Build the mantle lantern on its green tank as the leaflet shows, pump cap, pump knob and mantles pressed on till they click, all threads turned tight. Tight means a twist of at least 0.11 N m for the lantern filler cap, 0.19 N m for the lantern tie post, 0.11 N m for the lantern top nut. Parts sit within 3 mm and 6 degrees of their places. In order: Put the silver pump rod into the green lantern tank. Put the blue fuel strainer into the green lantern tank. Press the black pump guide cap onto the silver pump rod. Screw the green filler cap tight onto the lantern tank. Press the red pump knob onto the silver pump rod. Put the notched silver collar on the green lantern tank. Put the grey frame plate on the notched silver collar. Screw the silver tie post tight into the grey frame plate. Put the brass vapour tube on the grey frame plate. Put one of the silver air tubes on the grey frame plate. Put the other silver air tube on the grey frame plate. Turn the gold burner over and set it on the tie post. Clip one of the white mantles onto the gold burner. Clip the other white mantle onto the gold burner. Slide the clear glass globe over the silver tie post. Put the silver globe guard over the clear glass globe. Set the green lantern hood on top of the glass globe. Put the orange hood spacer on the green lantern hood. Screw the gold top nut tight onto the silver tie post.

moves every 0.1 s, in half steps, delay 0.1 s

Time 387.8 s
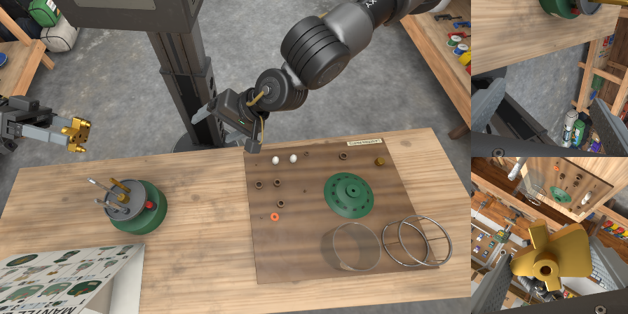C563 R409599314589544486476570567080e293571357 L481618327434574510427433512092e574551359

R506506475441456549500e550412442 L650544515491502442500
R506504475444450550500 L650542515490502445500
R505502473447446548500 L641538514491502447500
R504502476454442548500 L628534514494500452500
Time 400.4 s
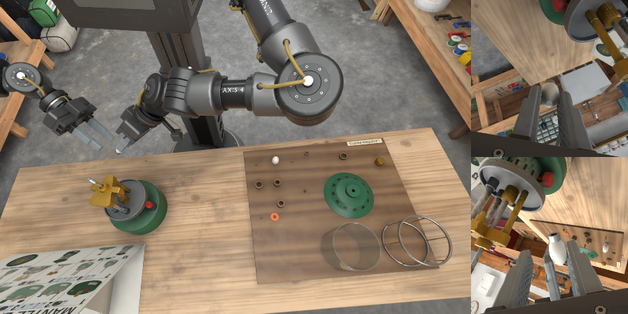C563 R405628325564561453515550585038e295583360 L413629324426564477482449416019e526574316

R520518486 L486496498
R512510492 L496498500
hold
R502500499
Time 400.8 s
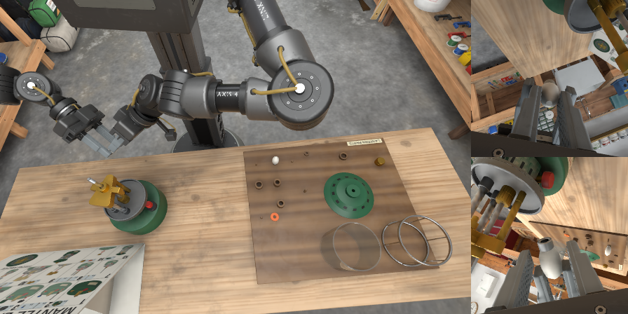C563 R409631322564561453515550585038e299587358 L410628324425561477486450415019e523577315

hold
hold
R500500500500500500462
R498502501
hold
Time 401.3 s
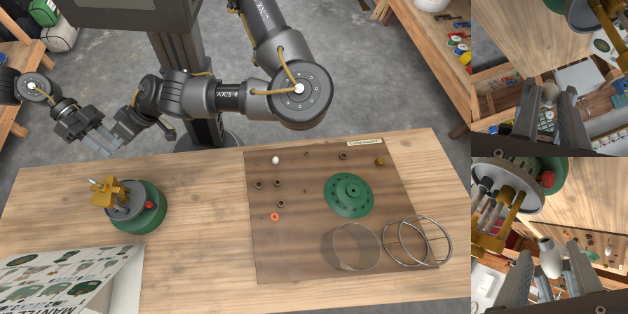C563 R409631322564561453515550585032e299587358 L410628324425561477486450415019e523577315

hold
hold
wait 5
L501500502500500500527
hold
